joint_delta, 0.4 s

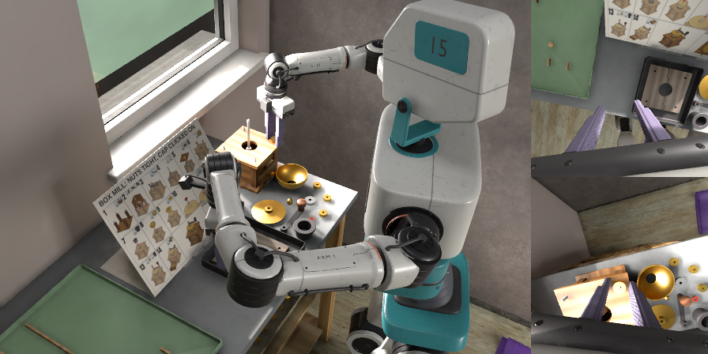R joints 87 69 -89 93 -91 87 154, 462 -418 124, 1 0 -100, -77 64 0, 38. L joints 104 35 -98 102 -79 88 68, 450 139 197, 0 0 -100, 5 -100 0, 61. Torso joints 377. Base. Camera 139 1009 1215, 18 -74 -65, -97 -24 0

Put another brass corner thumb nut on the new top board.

R531500522501515550356500 L500500500501500500500500 B500500500
